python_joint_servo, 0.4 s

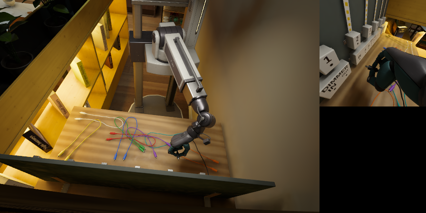R joints -10 82 65 -45 -73 127, 676 -22 138, 47 -4 -88, -11 -99 -2, 0, tips 17 36 104, 20 57 103, 7 32 70, -8 28 65, -17 31 57. Torso joints 705. Base. Camera 907 -211 899, -57 15 -81, 12 99 9
arm.servo_j([-0.179, 1.431, 0.065, -0.779, -1.273, 2.208])
arm.gripper.move(0.000)
arm.move_thumb(0.017, 0.036, 0.104)
arm.move_index(0.020, 0.057, 0.103)
arm.move_middle(0.007, 0.032, 0.070)
arm.move_ring(-0.008, 0.028, 0.065)
arm.move_little(-0.017, 0.031, 0.057)
torso.move(0.705)
base.move(0.000, 0.000, 0.000)

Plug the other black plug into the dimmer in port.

arm.servo_j([-0.208, 1.397, 0.112, -0.593, -1.235, 2.316])
arm.move_thumb(0.020, 0.052, 0.094)
arm.move_index(0.022, 0.043, 0.094)
arm.move_middle(0.007, 0.033, 0.070)
arm.move_ring(-0.009, 0.028, 0.063)
arm.move_little(-0.016, 0.031, 0.058)
